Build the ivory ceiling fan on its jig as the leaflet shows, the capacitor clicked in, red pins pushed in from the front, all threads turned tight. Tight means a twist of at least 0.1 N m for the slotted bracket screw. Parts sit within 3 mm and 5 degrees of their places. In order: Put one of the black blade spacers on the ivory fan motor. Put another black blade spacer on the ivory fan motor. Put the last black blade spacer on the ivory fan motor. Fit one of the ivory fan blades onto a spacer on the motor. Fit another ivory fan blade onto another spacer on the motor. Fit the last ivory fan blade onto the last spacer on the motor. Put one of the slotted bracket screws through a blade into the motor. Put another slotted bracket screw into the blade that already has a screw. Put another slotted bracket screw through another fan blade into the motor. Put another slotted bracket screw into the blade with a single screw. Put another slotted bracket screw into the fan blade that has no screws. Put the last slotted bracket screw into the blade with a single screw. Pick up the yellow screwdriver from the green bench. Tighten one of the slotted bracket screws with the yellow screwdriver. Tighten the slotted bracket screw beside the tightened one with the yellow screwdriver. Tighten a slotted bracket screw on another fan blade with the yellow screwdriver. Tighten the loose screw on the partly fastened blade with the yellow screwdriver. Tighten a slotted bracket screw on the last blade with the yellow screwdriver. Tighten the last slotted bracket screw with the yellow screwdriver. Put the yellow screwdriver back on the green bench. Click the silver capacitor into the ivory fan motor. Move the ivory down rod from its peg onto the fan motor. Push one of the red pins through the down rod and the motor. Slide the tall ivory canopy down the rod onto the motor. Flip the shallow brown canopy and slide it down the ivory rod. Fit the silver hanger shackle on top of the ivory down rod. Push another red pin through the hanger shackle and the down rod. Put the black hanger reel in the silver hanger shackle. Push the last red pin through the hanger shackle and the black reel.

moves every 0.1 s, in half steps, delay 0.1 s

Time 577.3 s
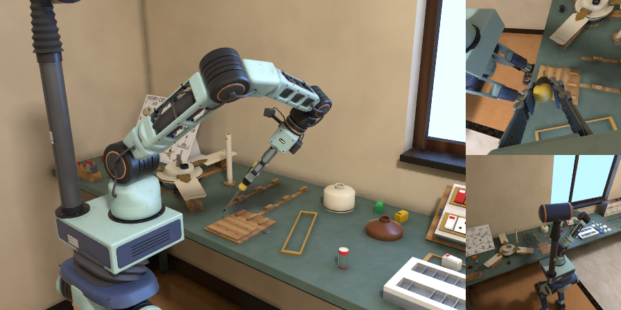C518 R517623570440575529541498591031e498539494

R514546485501528510500
R505536496501510503500
R499522502
hold
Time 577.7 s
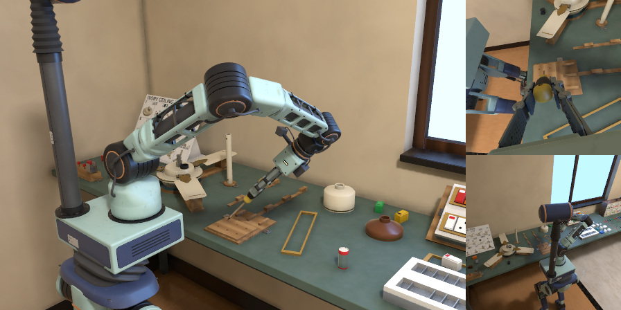C518 R519631568441572537553500585031e499544490

hold
hold
hold
R503512499
